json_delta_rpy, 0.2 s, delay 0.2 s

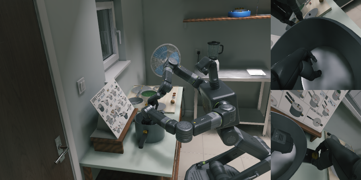R 500 -73 132, 0 1 -100, 86 -51 0, 8, tips 15 30 124, 15 63 124, 6 43 68, -9 40 61, -21 40 55. L 540 54 22, 0 15 -99, -6 99 15, 19, tips 15 -23 125, 15 -71 125, 6 -43 75, -10 -40 66, -22 -39 60. Base. Camera 604 1409 911, 1 -93 -38, -100 2 -7

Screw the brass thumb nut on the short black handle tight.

{"right": {"position": {"x": -0.4, "y": -0.2, "z": 0.1}, "rotation": {"roll": -0.2, "pitch": -0.1, "yaw": -19.2}, "grip": 0.00, "thumb": {"thumb_x": -0.6, "thumb_y": -10.5, "thumb_z": 4.1}, "index": {"index_x": -0.7, "index_y": 8.7, "index_z": 4.2}, "middle": {"middle_x": 0.1, "middle_y": 0.1, "middle_z": -0.8}}, "left": {"grip": 0.25}}
